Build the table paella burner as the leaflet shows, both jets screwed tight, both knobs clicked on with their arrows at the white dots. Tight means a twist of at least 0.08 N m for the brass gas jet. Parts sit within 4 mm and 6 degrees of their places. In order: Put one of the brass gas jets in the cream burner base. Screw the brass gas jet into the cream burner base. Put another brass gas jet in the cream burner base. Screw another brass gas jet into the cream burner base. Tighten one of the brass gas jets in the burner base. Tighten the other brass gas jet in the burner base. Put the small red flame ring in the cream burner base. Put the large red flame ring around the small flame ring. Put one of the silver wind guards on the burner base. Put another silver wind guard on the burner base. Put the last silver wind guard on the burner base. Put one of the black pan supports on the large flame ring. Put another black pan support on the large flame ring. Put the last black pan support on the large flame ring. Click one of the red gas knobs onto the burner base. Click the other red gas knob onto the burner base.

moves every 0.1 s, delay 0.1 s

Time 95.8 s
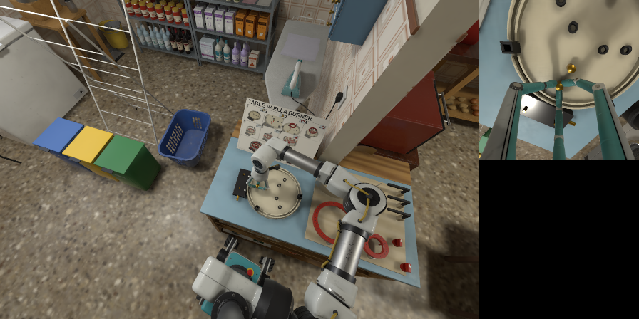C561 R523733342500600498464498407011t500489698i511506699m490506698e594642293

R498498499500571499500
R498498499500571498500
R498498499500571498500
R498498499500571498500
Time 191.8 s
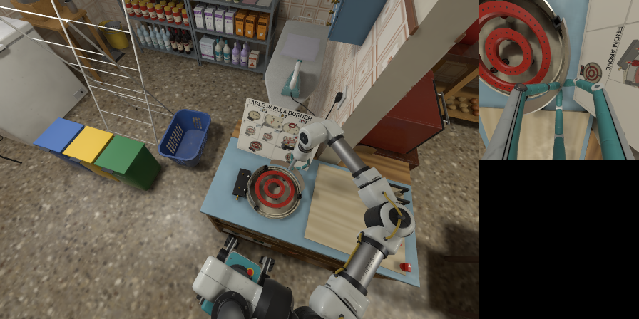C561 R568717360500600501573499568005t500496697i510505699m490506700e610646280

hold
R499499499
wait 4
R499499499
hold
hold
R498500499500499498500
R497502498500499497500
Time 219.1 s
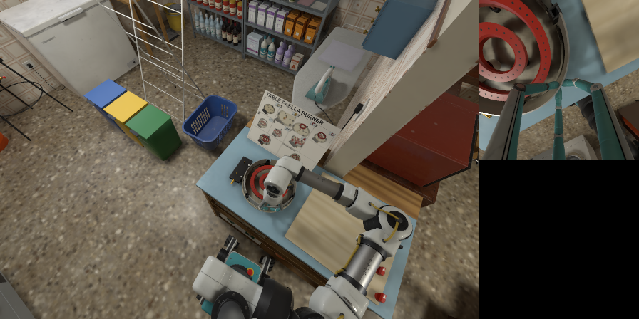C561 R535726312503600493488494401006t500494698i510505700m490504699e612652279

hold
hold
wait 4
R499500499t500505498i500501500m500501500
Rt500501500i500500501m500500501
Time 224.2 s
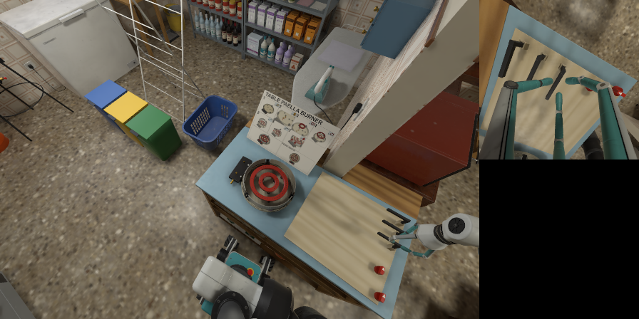C560 R662711272503600499438501421031t500478699i519511700m481511699e633649188

R499498500500500500500
hold
hold
hold
R498499500
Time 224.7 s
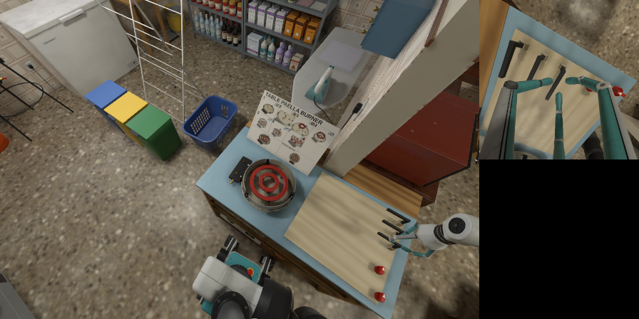C560 R662711272503600499438501421031t500478699i519511700m481511699e633649188

hold
R498501500
R498503500499499501500
R498508500
R499513500
R499517500
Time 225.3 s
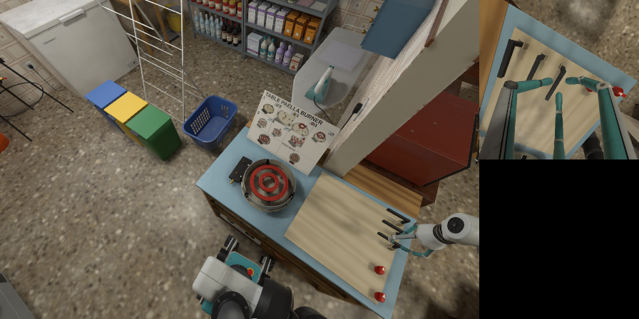C560 R662712272502600498439500421031t500478699i519511700m481511699e633649188

R499518499
R499515499
R499510499
hold
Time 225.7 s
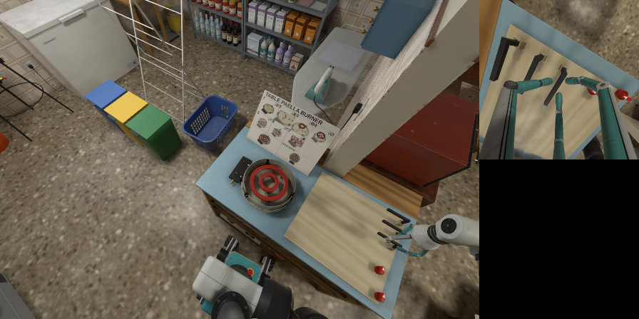C560 R662718272502600498439499421031t500478699i519511700m481511699e633650188

hold
hold
R498499500
hold
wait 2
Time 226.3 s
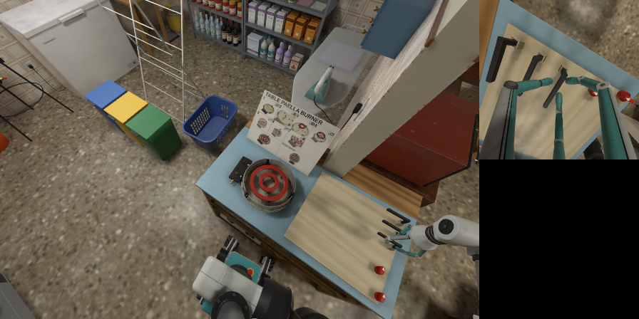C560 R662720272502600498439500421031t500478699i519511700m481511699e633650188

Rt500510499i494497500m506497500
hold
Rt500510499
Rt500510498
Rt500511497
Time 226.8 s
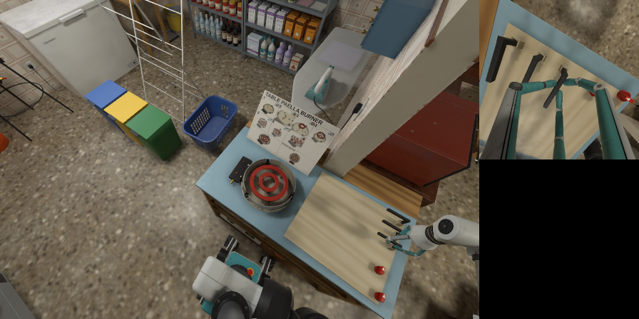C560 R662720272502600498439500421017t500488698i514509700m486509699e633650188

Ri499498499m501498500
Rt500508498i499496498m502496500
Ri499494498m502494500
Ri498492497m502492499
Ri498491498m502491499
Ri497490498m502490497
hold
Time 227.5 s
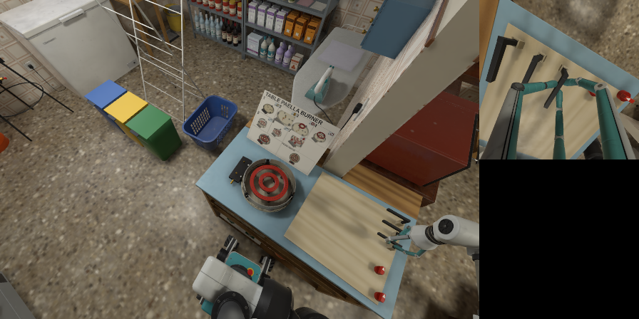C560 R662720272502600498439500421015t500490699i514508699m486508700e633650188

hold
R499494499
R499487499
R499475500
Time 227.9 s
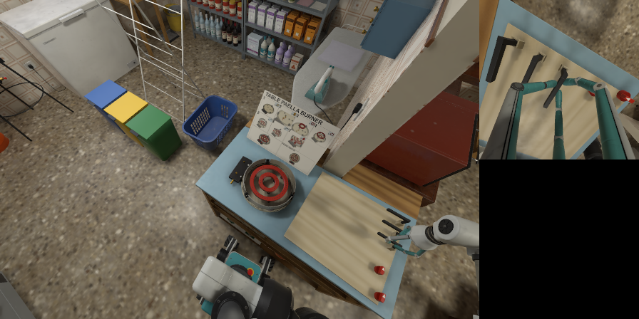C560 R662720272502600498439499421015t500489699i514507699m486507700e633650188

R497465501
R491461503
R484463508e502492506
R470473515e503492512
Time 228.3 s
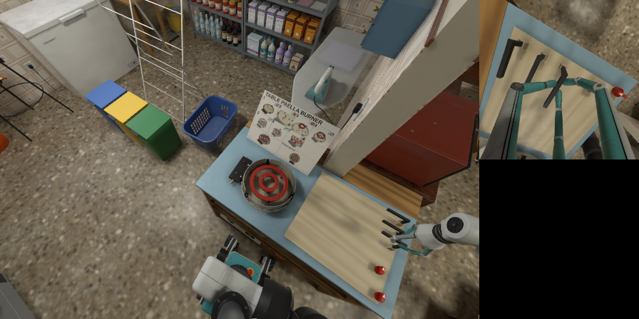C560 R662711272502600498439500421015t500488699i514507699m486507699e633649189

R457483523500499500500
R444491530
R434495535500498500500
R428497538
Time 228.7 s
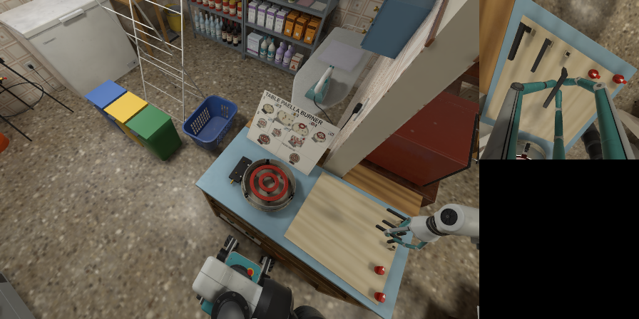C560 R651704278502600498439500420015t500488699i513507699m486506699e634647193

R426498539500498501500
R426499540e504495543
R425499540501498501500
R425498540501498501500
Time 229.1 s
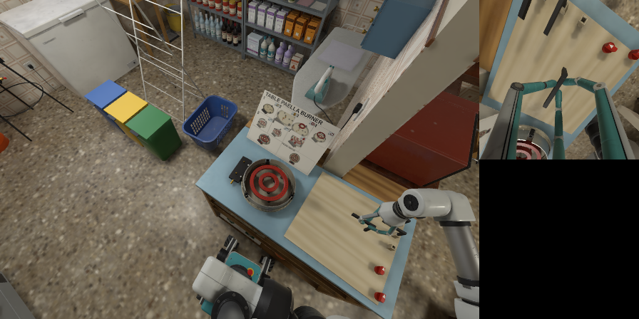C560 R628704291502600498441500419015t500488699i513507699m486506699e636646205

R425499539501498501500
R426499539
R425499539501498501500e491497562
R425499539e487496564
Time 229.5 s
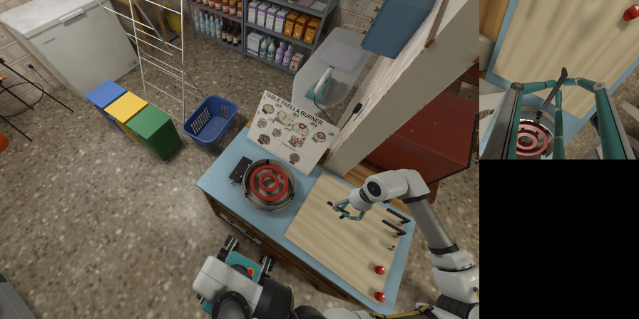C561 R606705305502600499443500418015t500488699i513507699m486506699e636645224

R425498539501498501500e483494564
R426498539e478494565
R427499539501498501500
R432502535
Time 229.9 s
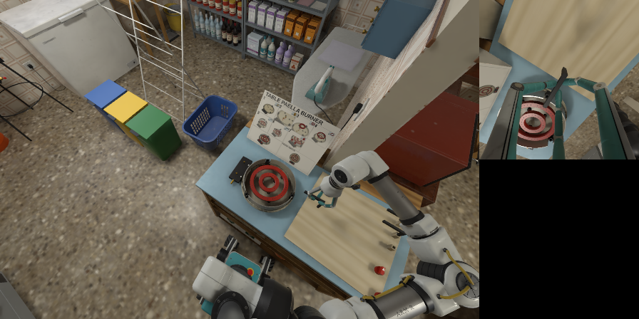C561 R582705317501600499444500417015t500488699i513507699m486506699e631642246

R440505531
R454508523501499501500
R468509516
R482507508
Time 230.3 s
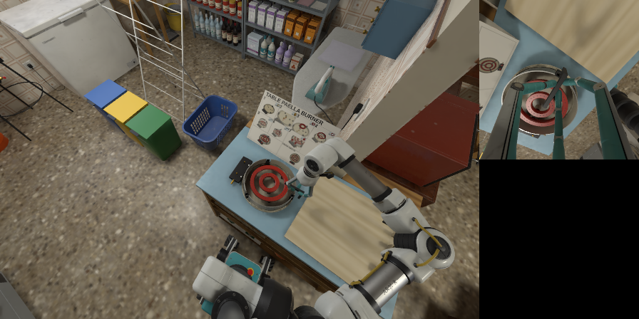C561 R564706328501600500445500416015t500488699i513507699m486506699e623642264

hold
R496501501
hold
hold
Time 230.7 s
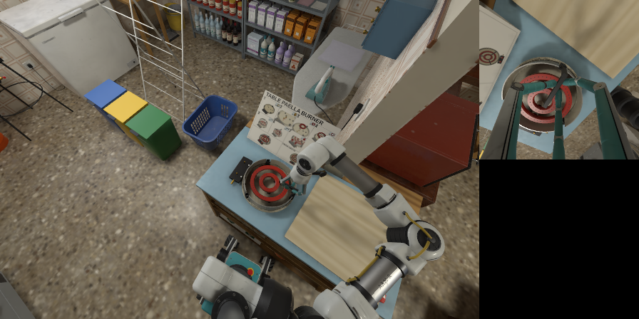C561 R560708330500600500446500416015t500488699i513507699m486506699e621643267

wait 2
R499499499501500499500
R498500499502500498500
R498501499503499498500
R497503499503499498500
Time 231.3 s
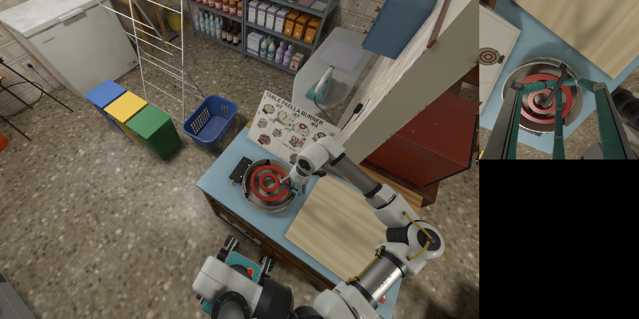C561 R559709330501600501446501416015t500488699i513507699m486506699e621643267

R498505499
R498506499
R498507499501500499500
R498506499
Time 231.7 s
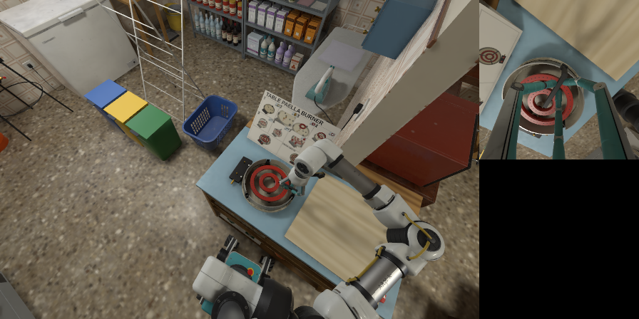C561 R559710330502600504447504416015t500488699i513507699m486506699e621644267

R498506499
R499506500
R499506500
R499506500
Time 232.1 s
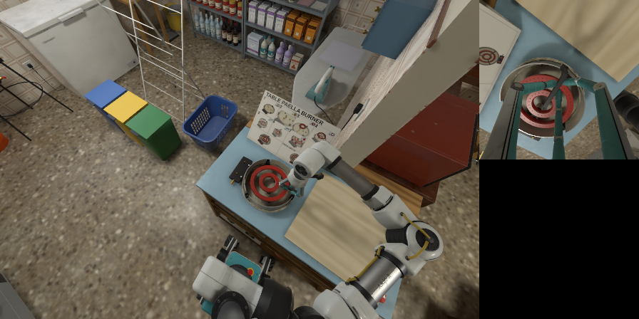C561 R559713330503600504447505416015t500488699i513507699m486506699e621645267

R498506499
R498507499
R498507499
R499507500
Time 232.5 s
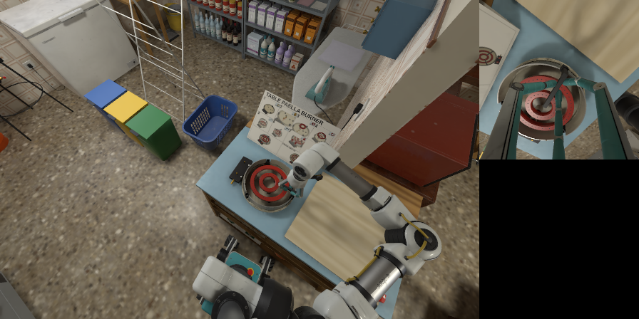C561 R559715330503600504447505416015t500488699i513507699m486506699e621646267

R499506500
R499505500
R499504499
hold
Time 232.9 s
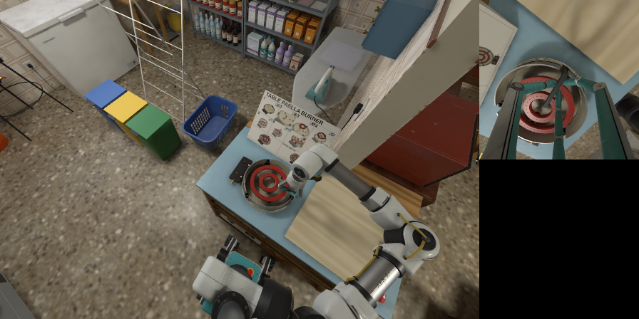C561 R559718330503600504447505416015t500488699i513507699m486506699e622647267

hold
hold
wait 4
R499499500t500507498i500501500m500501500
Rt500502499i500501500
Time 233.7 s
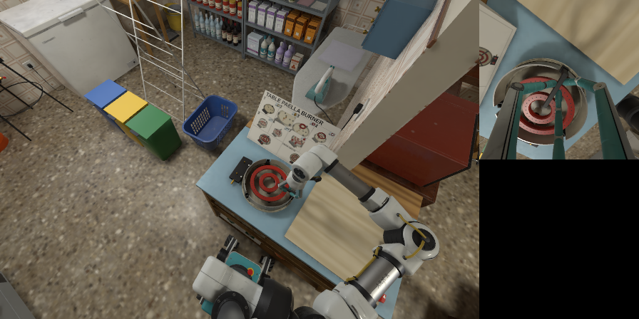C561 R559719330503600504447505416015t500488699i513507699m486506699e622648267

Rt500499500i501500500
R498498500t500497500m499498500
R498494499t500497500i502499500m498499500
R499488499t500498500i503500500m497500500
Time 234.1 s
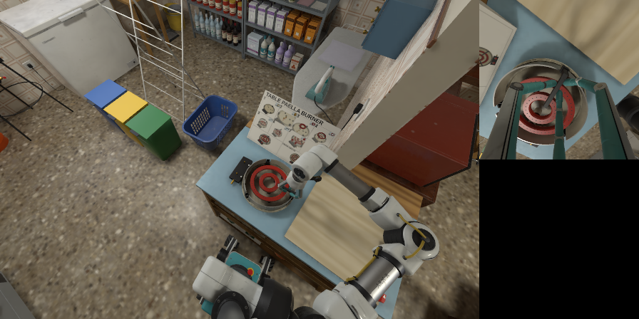C561 R559719330503600504447505416018t500487699i514508699m486508700e622648267

R503480497t500493500i506503500m494503500
R509475494m496503500
R523478489499501500500i502502500m498502500
R538484483e521493464
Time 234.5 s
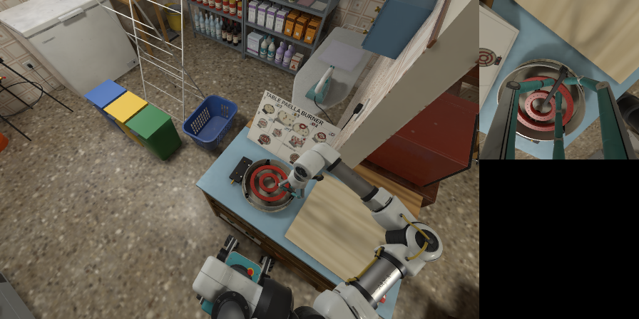C561 R560714330503600504447505416029t500480699i519510699m481510700e622646265

R556491477499502500500e527497450
R568494473499502500500e529500440
R575496469499502500500e527504435
R578496468499502500500e523503433
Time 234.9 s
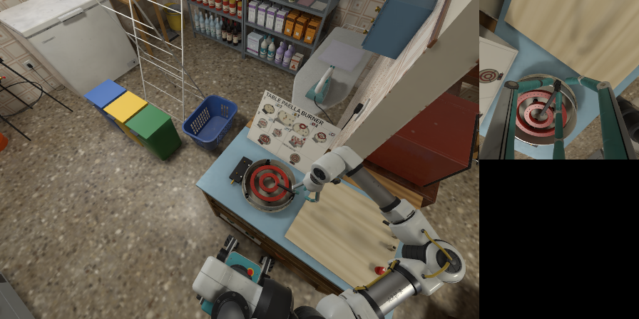C561 R576710323503600504445504416031t500479699i519510699m481511700e629644252

R579497468499502499500
R579497468498502499500
R579497468498502499500
R580496468
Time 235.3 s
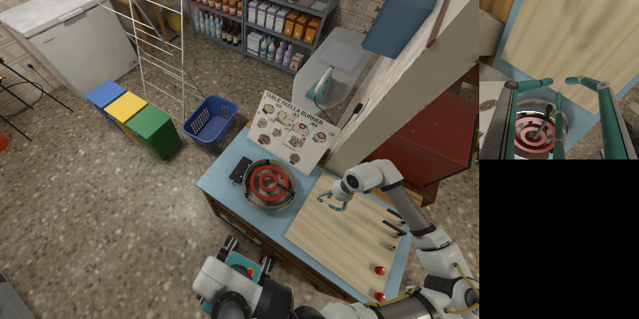C561 R601709313503600502443503418031t500479699i519510699m481511700e636645231

R580496468499502500500
R580496468499502500500
R579496468499502499500
R579496468498502499500e499498466
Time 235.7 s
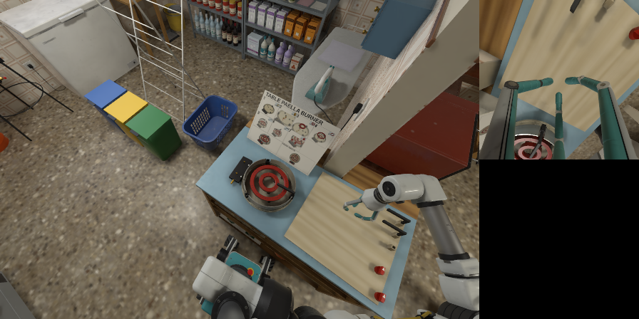C561 R626709303502600501442502419031t500479699i519510699m481511700e637646215

R579496468498502499500
R578497468499502499500
R573500470499502499500
R565503473499502499500
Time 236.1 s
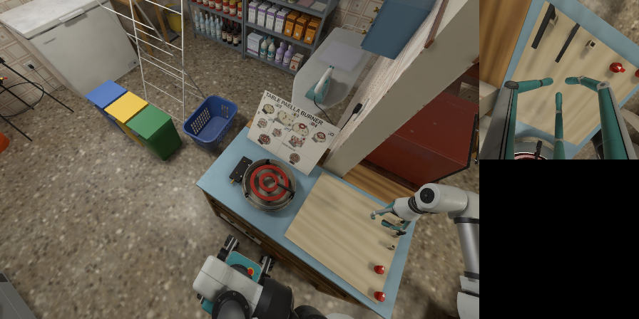C560 R652709294502600499440500420031t500479699i519510699m481511700e637647207

R550506479
R534508485
R518507492
R508503496
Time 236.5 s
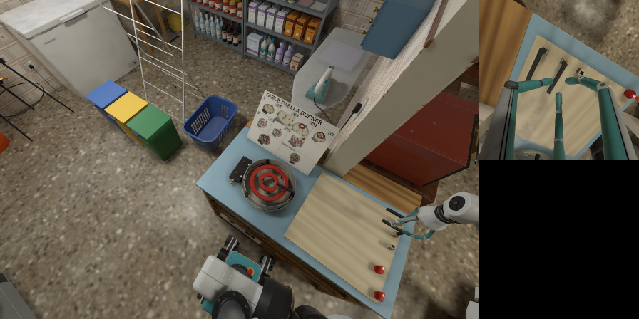C560 R670711286501600498439500421031t500479699i519510699m481511700e636648204

hold
hold
hold
hold
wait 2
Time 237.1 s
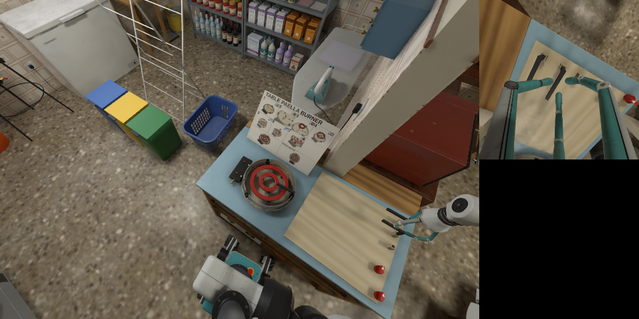C560 R673712285502600498439500421031t500479699i519510699m481511700e636648204

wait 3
R498500500
R498503500
R498508500
R498513499
R499517499
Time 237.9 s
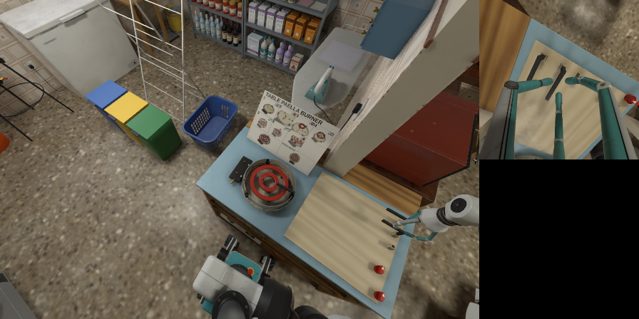C560 R672713285502600498439500421031t500479699i519510699m481511700e636648204

R499518499
R499515499
R499510499
hold
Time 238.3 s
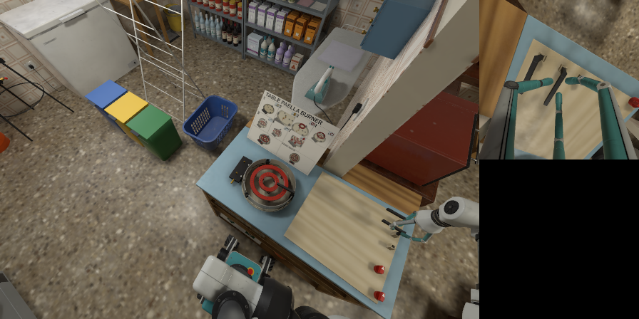C560 R673719285502600498439500421031t500479699i519510699m481511700e636650204

R498502499
hold
hold
hold
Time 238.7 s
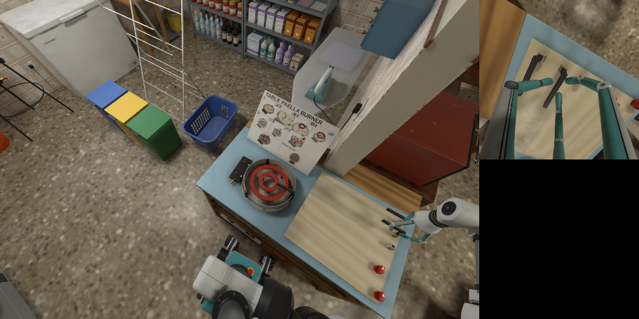C560 R673721285502600498439500421031t500479699i519510699m481511700e636650203

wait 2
Rt500511498i494497500m506497500
hold
Rt500510499
Rt500509499
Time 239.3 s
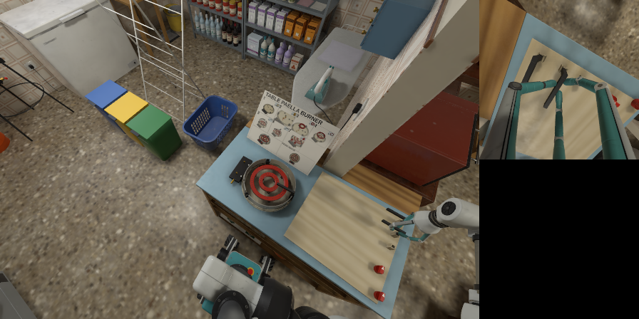C560 R672721285502600498439500421018t500487698i514508700m485508700e636650203

Rt500510498m503499499
Rt500510498i498498500m503497499
Ri497496499m504496498
R498498499i497495499m504494498
Ri497493498m504492497
Ri496492498m504491498
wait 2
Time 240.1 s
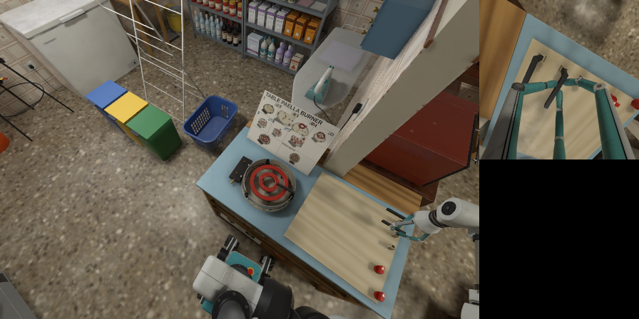C560 R673721285502600498439500421015t500490699i513508700m487508699e636650203

R498493499
R498486499
R498472500
R496459501499499500500
R490453506499496500500
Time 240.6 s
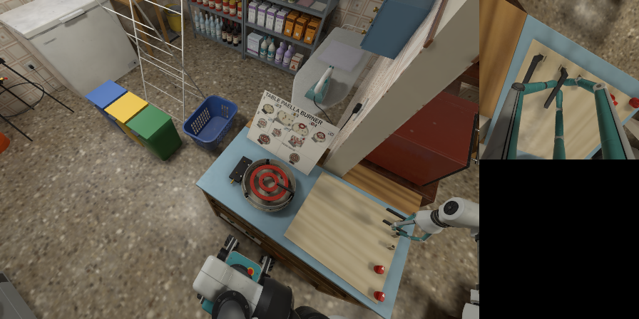C560 R672718285502600498439500421015t500489699i513508700m487508700e636649203

R480455512499491500500
R464465522500484500500e501489514
R449476531500477500500
R437487539499471501500
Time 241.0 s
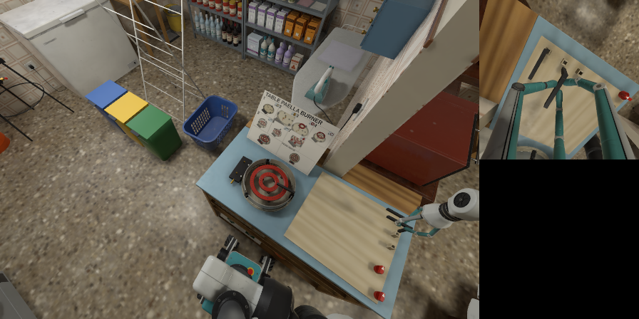C560 R668704288503600498445500416015t500489699i513508700m487508700e636646206

R429493544499468501500
R425497546499466501500
R424498546500465501500
R423498546500465501500e496496544
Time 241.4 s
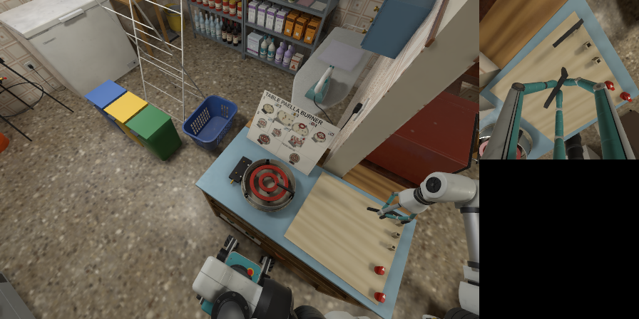C560 R647700301503600498476499403015t500489699i513508700m487508700e636643215

R423498547500465502500
R423498547500465502500
R423498547500465502500
R424499546500466501500
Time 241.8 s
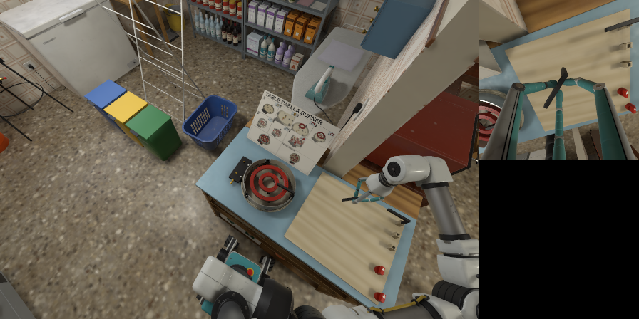C561 R623700317502600498514498401015t500489699i513508700m487508700e635642231

R424499546500466501500
R424499546501465501500e476498560
R423499546501465501500e472495559
R424498546501465501500e467496560
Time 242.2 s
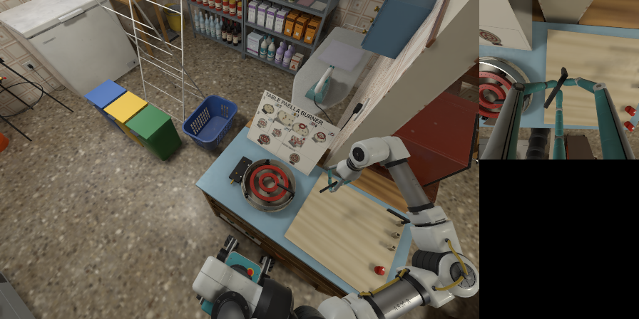C561 R600700332502600499551498414015t500489699i513508700m487508700e629641251

R423498546501465501500e462499561
R423498547500465501500e457500560
R423499547500465501500e453499557
R424498546501466501500
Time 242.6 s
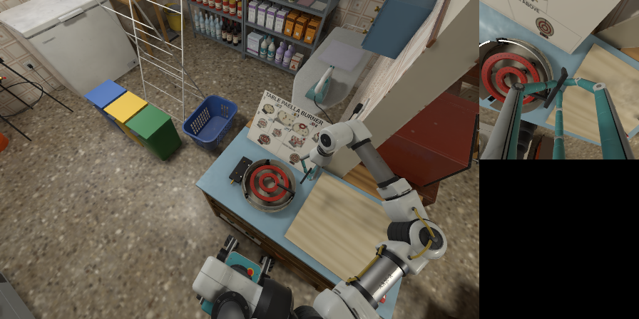C561 R576700347501600499580499440015t500489699i513508700m487508700e618640270

R425499545501466501500
R429499542501468501500
R437502538501471501500
R451509529502478500500
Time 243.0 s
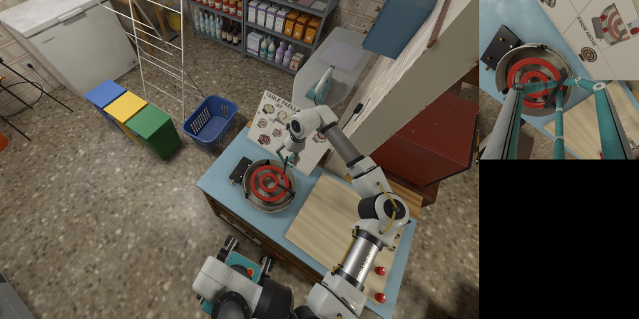C561 R554700362500600499596500473015t500489699i513508700m487508700e601639288

R466516520502485500500
R481519511501491500500
R491517505
R496511501
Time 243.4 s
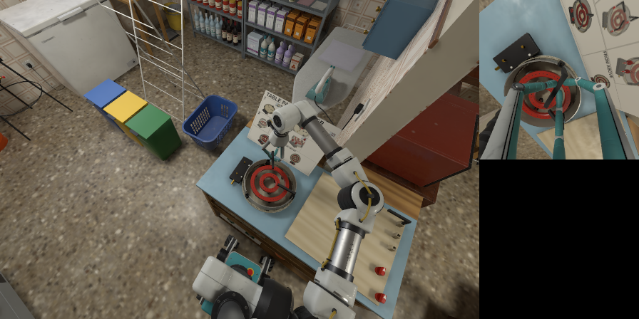C561 R541705370500600500600500493015t500489700i513508700m487508700e590641296

hold
R498501499501500500500
hold
hold
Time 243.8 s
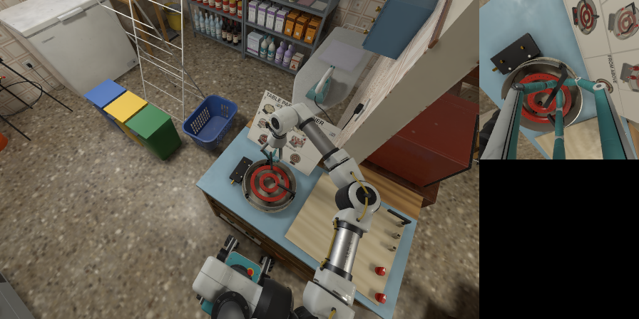C561 R541708370500600500600500495015t500489700i513508700m487508700e590643296

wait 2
R499499499
R498500499500501501500
R498502499500501502500
R498504499
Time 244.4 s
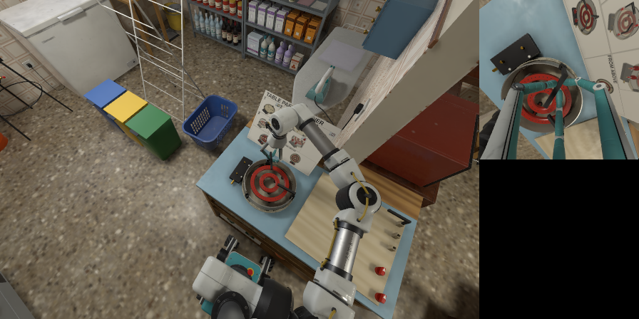C561 R540708370499600501600501495015t500489699i513508700m487508700e590643296

R499505499
R499506500
R498506500
R498507499
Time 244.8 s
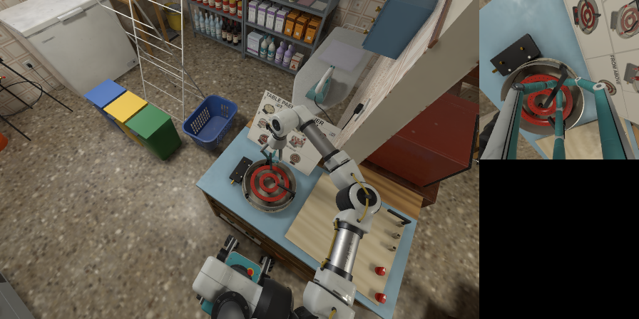C561 R540710371498600501600502494015t500489700i513508700m487508700e591644296

R498507499
R499507499
R499506499
R499506500
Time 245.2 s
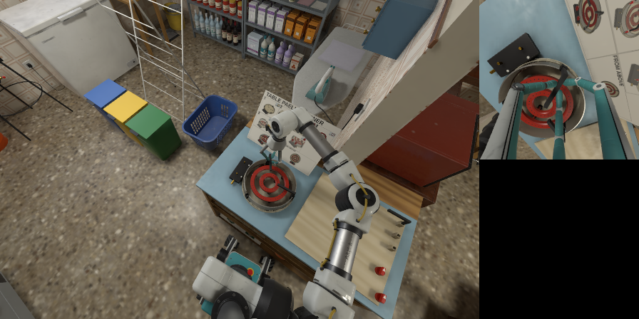C561 R540713370498600501600502494015t500489700i513508700m487508700e591646296

R499506500
R499506500
R498506499
R498506499
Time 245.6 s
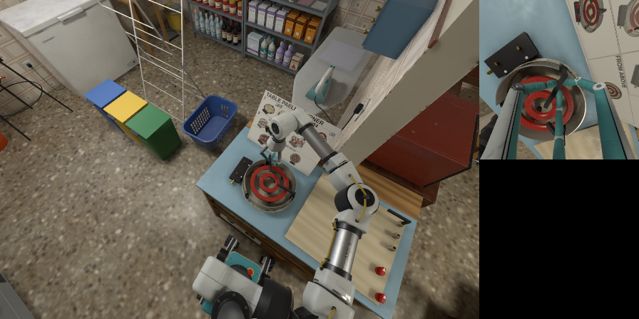C561 R540715371498600501600502494015t500489700i513508700m487508700e591647296

R499506499
R499506499
R499504499
R498502499
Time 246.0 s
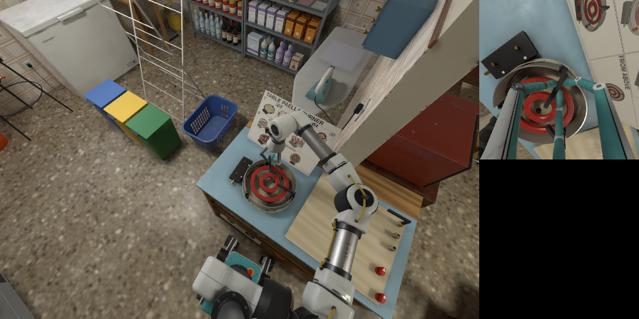C561 R540718370498600501600502494015t500489700i513508700m487508700e591648296

hold
hold
hold
R499499500
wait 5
R499500499
hold
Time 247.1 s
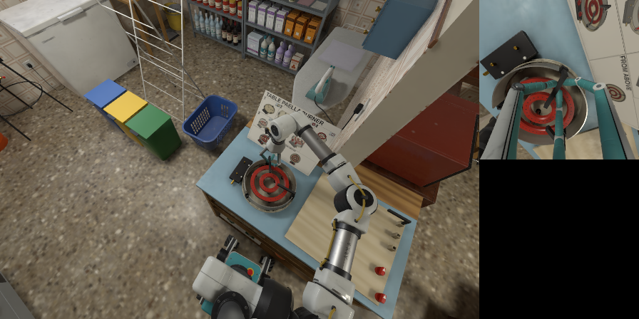C561 R540718371498600501600502494015t500489700i513508700m487508700e591649296

hold
hold
Rt500506498i500500499m499500500
Rt500502499i501500500m499500500
Rt500499500
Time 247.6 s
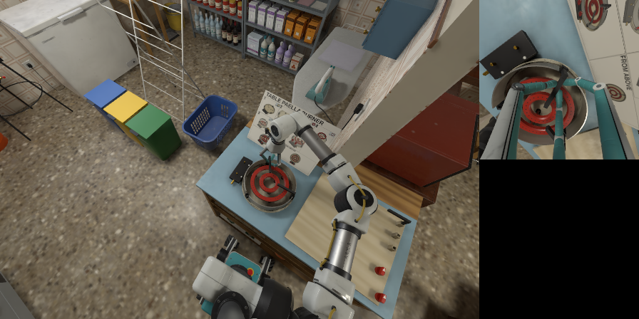C561 R540718370498600501600502494015t500489699i513508700m487508700e591649296

R499498500t500498500i501499500m499499500
R499494500t500498500i502500500m498500500
R500488499t500498500i503501500m498501500
R503480497500502500500t500492500i505503500m495503500
